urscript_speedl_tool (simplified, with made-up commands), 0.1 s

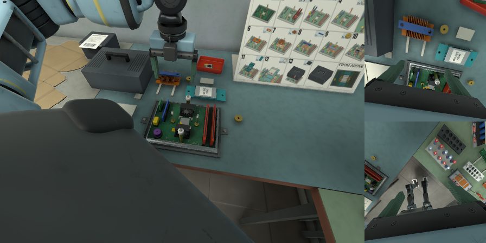R 306 81 -28, 0 100 0, 73 0 -69, 110. L -24 298 394, -1 100 0, 99 1 -17, 102. Base. Head 43 54. Camera 396, 0 81 59, 100 0 0

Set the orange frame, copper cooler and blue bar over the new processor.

right: speedl(in_tool([0.000, 0.000, 0.000, 0.00, 0.00, 0.00]), a=5)
right: rq_move(0)
left: speedl(in_tool([0.193, -0.099, 0.010, 0.00, 0.00, 0.00]), a=5)
left: rq_move(12)
set_base([0.000, 0.000, 0.00])
set_head([0.00, 0.00])
